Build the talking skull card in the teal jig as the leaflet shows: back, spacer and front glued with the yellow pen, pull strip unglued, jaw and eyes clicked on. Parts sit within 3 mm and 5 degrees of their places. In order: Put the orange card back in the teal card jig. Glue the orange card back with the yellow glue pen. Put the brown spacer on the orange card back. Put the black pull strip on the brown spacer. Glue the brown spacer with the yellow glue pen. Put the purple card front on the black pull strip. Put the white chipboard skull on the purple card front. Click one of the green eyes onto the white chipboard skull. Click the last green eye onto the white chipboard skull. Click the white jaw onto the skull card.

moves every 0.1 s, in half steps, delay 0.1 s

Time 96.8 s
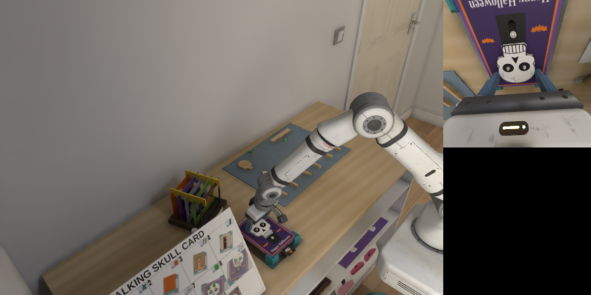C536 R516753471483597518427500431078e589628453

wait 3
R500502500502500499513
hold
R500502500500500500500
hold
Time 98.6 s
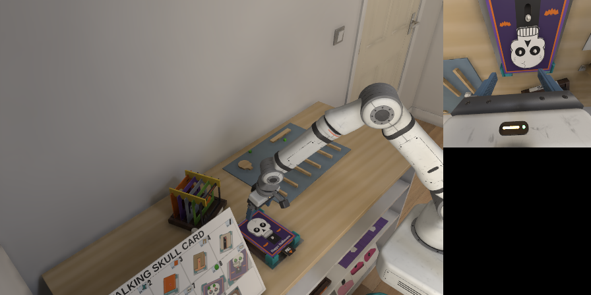C536 R519743482483597517427500431085e595623457

R536498609497502497460
R536500609500502497462
R535500607500500497500
R536498609
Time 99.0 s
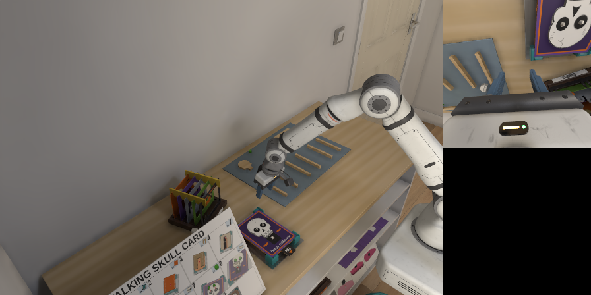C536 R527742504485598516427500432049e599623469

R536500609499500498500
R536500609
R535500607499500498500
R536498609499500498500
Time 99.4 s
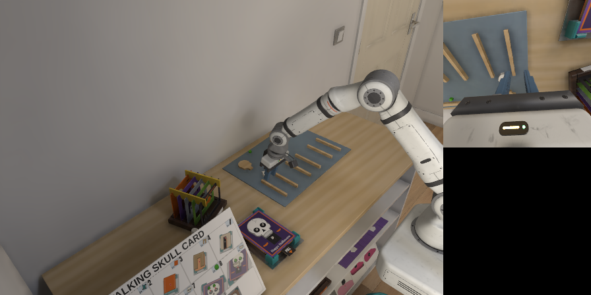C536 R534742527486598515427500431029e603625480

R538500608
R536498609500502497500
R535500607
R535500607499500498500
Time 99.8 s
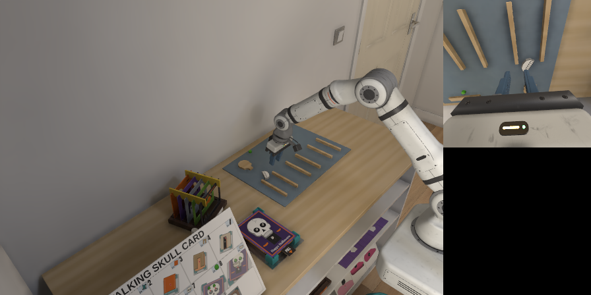C536 R542742550488598514427500431029e606630492

R538500608499500498500
R538498608499500498500
R535498607499500498500
R535500607499500498500
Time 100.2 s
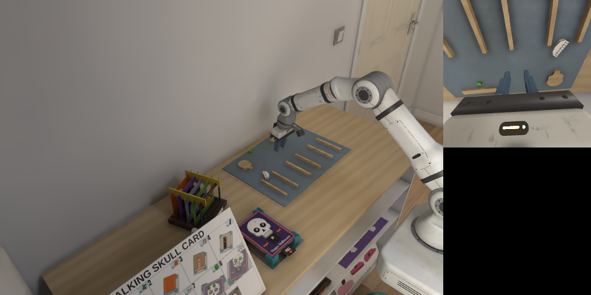C536 R549742573489599512427500432029e609638505

R536502606500500497500
R535504602500500497500
R531508594499500498500
R525516578
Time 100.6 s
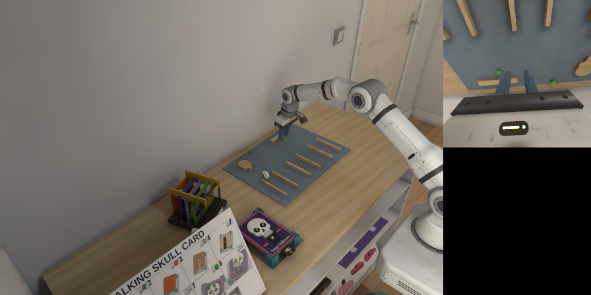C536 R556742595490599511427500431029e611652517

R520524560
R512526535
R506524519
R501514507
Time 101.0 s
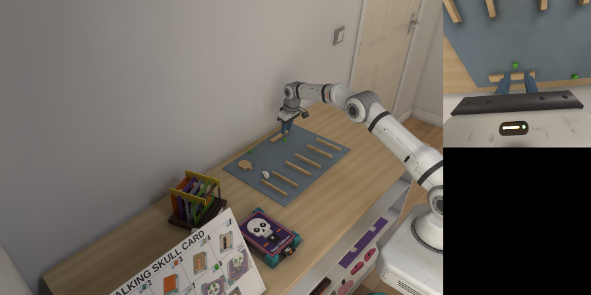C536 R561747608491599510427500431029e613666525

hold
hold
hold
hold
R497522503
